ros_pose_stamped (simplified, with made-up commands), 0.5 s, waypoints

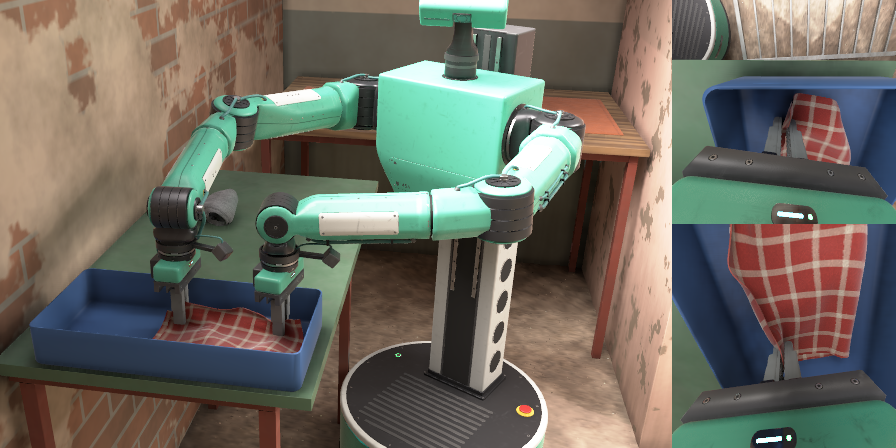R 797 -120 34, 3 1 -100, 87 49 3, 3. L 703 38 30, 2 1 -100, 94 33 2, 8. Base. Camera 1531 806 731, -72 -56 -41, -62 78 2
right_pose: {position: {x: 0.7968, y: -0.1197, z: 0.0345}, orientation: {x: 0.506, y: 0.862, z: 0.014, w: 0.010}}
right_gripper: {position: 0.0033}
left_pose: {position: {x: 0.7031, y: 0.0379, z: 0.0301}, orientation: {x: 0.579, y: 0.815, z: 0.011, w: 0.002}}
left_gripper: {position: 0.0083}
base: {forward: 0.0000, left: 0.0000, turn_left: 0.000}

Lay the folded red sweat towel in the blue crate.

right_pose: {position: {x: 0.7890, y: -0.1237, z: 0.0350}, orientation: {x: 0.506, y: 0.863, z: 0.004, w: 0.004}}
right_gripper: {position: 0.0443}
left_pose: {position: {x: 0.6952, y: 0.0333, z: 0.0300}, orientation: {x: 0.579, y: 0.815, z: 0.003, w: -0.002}}
left_gripper: {position: 0.0443}
